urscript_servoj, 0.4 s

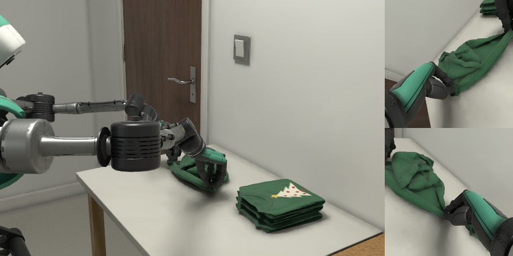R joints 106 41 -106 91 58 -48 61, 653 -130 46, 7 6 -100, 99 10 8, 0, tips 15 40 125, 22 52 126, 4 48 125, -13 47 122, -28 49 109. L joints 77 34 -67 86 47 -60 34, 666 99 46, 10 -3 -100, -95 29 -10, 0, tips 15 -36 125, 21 -51 126, 7 -52 126, -12 -47 122, -28 -49 109. Torso joints 184. Base. Camera -24 -1119 593, 51 81 -30, 85 -53 1
servoj([1.8432, 0.7133, -1.8493, 1.5869, 1.0168, -0.8393, 1.0704]) # right
rq_move(255) # right
set_thumb([0.015, 0.040, 0.125]) # right
set_index([0.022, 0.052, 0.126]) # right
set_middle([0.004, 0.048, 0.125]) # right
set_ring([-0.013, 0.047, 0.122]) # right
set_little([-0.028, 0.049, 0.109]) # right
servoj([1.3436, 0.6016, -1.1616, 1.4973, 0.8178, -1.0476, 0.5905]) # left
rq_move(255) # left
set_thumb([0.015, -0.036, 0.125]) # left
set_index([0.021, -0.051, 0.126]) # left
set_middle([0.007, -0.052, 0.126]) # left
set_ring([-0.012, -0.047, 0.122]) # left
set_little([-0.028, -0.049, 0.109]) # left
set_torso([0.184])
set_base([0.000, 0.000, 0.0000])

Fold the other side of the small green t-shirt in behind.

servoj([1.9132, 0.7536, -1.8447, 1.6549, 0.9820, -0.8467, 1.0979]) # right
set_thumb([0.020, 0.077, 0.106]) # right
set_index([0.019, 0.030, 0.116]) # right
set_middle([0.005, 0.040, 0.120]) # right
set_ring([-0.013, 0.048, 0.122]) # right
servoj([1.3679, 0.6359, -1.1222, 1.5723, 0.7955, -1.0620, 0.6238]) # left
set_thumb([0.020, -0.074, 0.106]) # left
set_index([0.019, -0.029, 0.116]) # left
set_middle([0.005, -0.040, 0.120]) # left
set_ring([-0.012, -0.048, 0.122]) # left
set_base([0.000, 0.000, 0.0002])
